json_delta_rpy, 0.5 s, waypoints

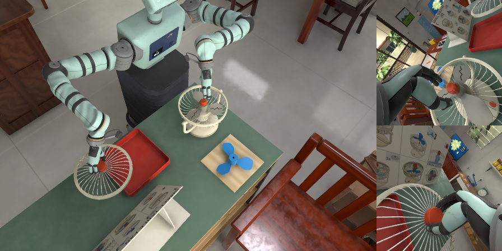R 428 -608 174, 0 1 -100, 47 -88 -1, 37, tips 12 13 104, 18 62 106, 3 63 106. L 481 -77 225, 0 1 -100, -83 56 1, 42, tips 13 -12 104, 17 -67 105, 3 -67 105. Base. Camera 1000 -688 1230, -38 37 -85, 69 72 1

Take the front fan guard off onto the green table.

{"right": {"position": {"x": -13.6, "y": -109.3, "z": -36.9}, "rotation": {"roll": -0.3, "pitch": -0.1, "yaw": -13.1}, "grip": 0.27, "thumb": {"thumb_x": 2.5, "thumb_y": 23.2, "thumb_z": -5.0}, "index": {"index_x": -0.5, "index_y": -14.6, "index_z": -4.0}, "middle": {"middle_x": 0.9, "middle_y": -9.1, "middle_z": -2.3}}, "left": {"position": {"x": 9.6, "y": -15.8, "z": -5.0}, "rotation": {"roll": 0.0, "pitch": -0.4, "yaw": 1.9}, "thumb": {"thumb_x": 0.0, "thumb_y": 0.5, "thumb_z": 0.2}, "index": {"index_x": 0.0, "index_y": -0.1, "index_z": 0.0}, "middle": {"middle_x": 0.0, "middle_y": 0.4, "middle_z": 0.1}}, "base": {"forward": 0.0, "left": -0.2, "turn_left": 0.0}}
